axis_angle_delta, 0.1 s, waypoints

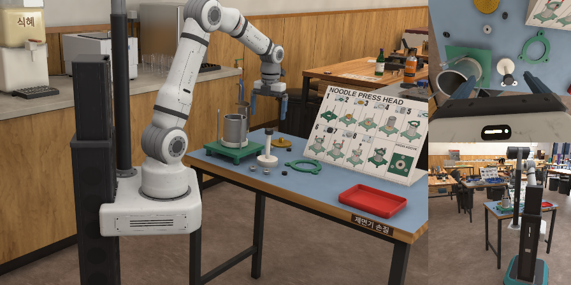R 446 310 185, 0 0 -100, 80 -60 0, 109. Base. Camera 49 -1415 656, 11 94 -32, 99 -11 3

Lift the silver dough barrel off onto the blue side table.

position: -5.5 2.8 1.5; rotation: -0.02 0.13 -0.99 5.0
base: 0.0 0.0 0.0
